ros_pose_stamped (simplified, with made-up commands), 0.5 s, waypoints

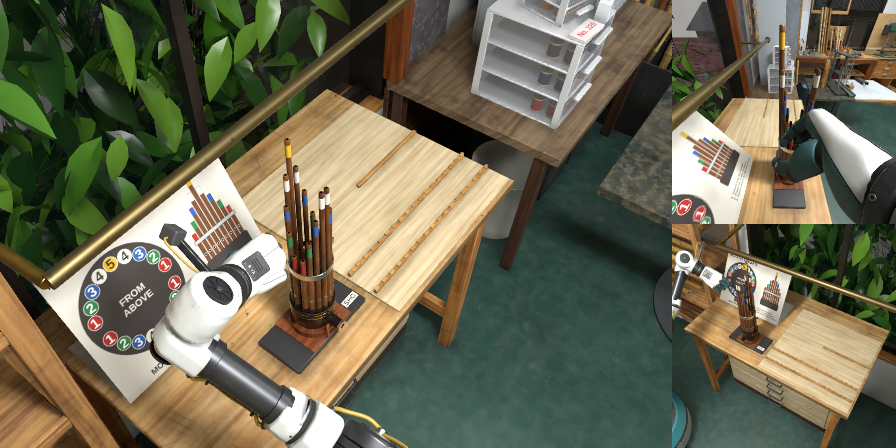R 502 -539 322, 43 -44 -79, -53 -83 17, 9, tips 15 30 124, 15 64 125, 7 44 74, -10 40 66, -21 39 60. Base. Camera 139 -11 1136, 24 -60 -76, -93 -37 0
pose: {position: {x: 0.5015, y: -0.5393, z: 0.3224}, orientation: {x: 0.914, y: -0.241, z: 0.280, w: 0.167}}
gripper: {position: 0.0089}
thumb: {thumb_x: 0.0153, thumb_y: 0.0298, thumb_z: 0.1243}
index: {index_x: 0.0153, index_y: 0.0637, index_z: 0.1255}
middle: {middle_x: 0.0066, middle_y: 0.0437, middle_z: 0.0743}
ring: {ring_x: -0.0096, ring_y: 0.0401, ring_z: 0.0658}
little: {little_x: -0.0209, little_y: 0.0391, little_z: 0.0599}
base: {forward: 0.0000, left: 0.0000, turn_left: 0.000}

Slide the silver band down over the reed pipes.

pose: {position: {x: 0.5007, y: -0.5638, z: 0.3411}, orientation: {x: 0.802, y: -0.292, z: 0.332, w: 0.400}}
thumb: {thumb_x: 0.0152, thumb_y: 0.0298, thumb_z: 0.1243}
index: {index_x: 0.0147, index_y: 0.0644, index_z: 0.1254}
middle: {middle_x: 0.0066, middle_y: 0.0437, middle_z: 0.0744}
ring: {ring_x: -0.0096, ring_y: 0.0401, ring_z: 0.0652}
little: {little_x: -0.0207, little_y: 0.0391, little_z: 0.0600}
base: {forward: 0.0001, left: 0.0001, turn_left: 0.000}
